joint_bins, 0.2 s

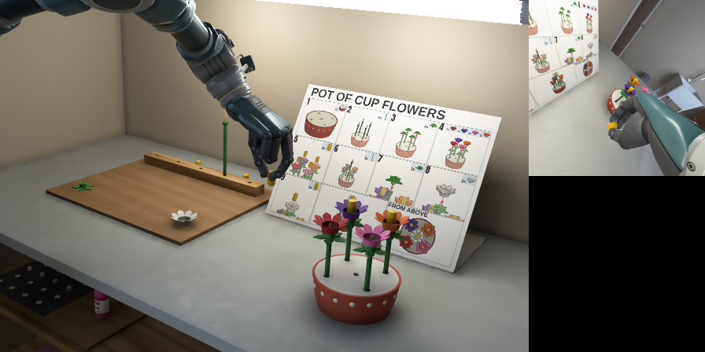R joints 29 111 -56 109 60 -74 118, 300 -619 176, 1 -4 -100, -16 -99 4, 5, tips 15 37 124, 23 59 125, 6 56 125, -10 43 56, -22 41 51. Torso joints 754. Base. Camera -699 -898 543, 90 26 -34, 29 -96 3

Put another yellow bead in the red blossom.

129 137 118 112 139 134 127 0 128 128 128 128 128 128 128 128 128 128 128 128 128 128 128 128 128 128 128
